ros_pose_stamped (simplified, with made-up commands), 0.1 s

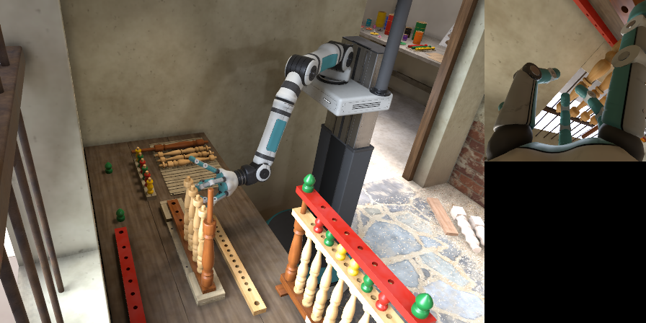R 800 340 186, 99 9 -10, -6 96 27, 38, tips 0 -27 147, 111 -36 131, 16 22 147, -16 22 147, -110 -36 132. Base. Camera 1140 1407 1004, -36 -77 -52, -92 38 7
pose: {position: {x: 0.7997, y: 0.3404, z: 0.1859}, orientation: {x: 0.068, y: 0.737, z: 0.124, w: 0.661}}
gripper: {position: 0.0380}
thumb: {thumb_x: 0.0000, thumb_y: -0.0273, thumb_z: 0.1466}
index: {index_x: 0.1113, index_y: -0.0359, index_z: 0.1308}
middle: {middle_x: 0.0155, middle_y: 0.0218, middle_z: 0.1468}
ring: {ring_x: -0.0157, ring_y: 0.0219, ring_z: 0.1467}
little: {little_x: -0.1102, little_y: -0.0356, little_z: 0.1317}
base: {forward: 0.0000, left: 0.0000, turn_left: 0.000}

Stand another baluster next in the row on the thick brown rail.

pose: {position: {x: 0.8021, y: 0.3171, z: 0.1817}, orientation: {x: 0.147, y: 0.744, z: 0.115, w: 0.641}}
gripper: {position: 0.0389}
thumb: {thumb_x: 0.0000, thumb_y: -0.0277, thumb_z: 0.1468}
index: {index_x: 0.1131, index_y: -0.0363, index_z: 0.1290}
middle: {middle_x: 0.0158, middle_y: 0.0222, middle_z: 0.1471}
ring: {ring_x: -0.0159, ring_y: 0.0224, ring_z: 0.1471}
little: {little_x: -0.1139, little_y: -0.0365, little_z: 0.1280}
base: {forward: 0.0002, left: 0.0002, turn_left: 0.000}
